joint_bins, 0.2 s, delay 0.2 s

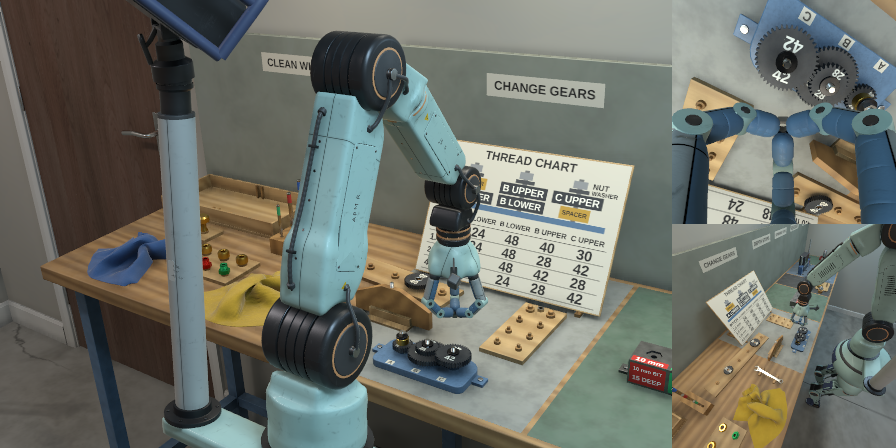R joints 2 8 127 0 38 -91, 351 -11 104, 0 0 -100, 2 100 0, 8, tips 0 -13 132, 10 5 132, -10 5 132. Torso joints 287. Base. Camera -774 -639 863, 72 56 -40, 59 -80 -7

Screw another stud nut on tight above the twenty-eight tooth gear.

123 124 134 128 125 59 0 128 128 128 128 128 128 128 128 128 128 128 128 128
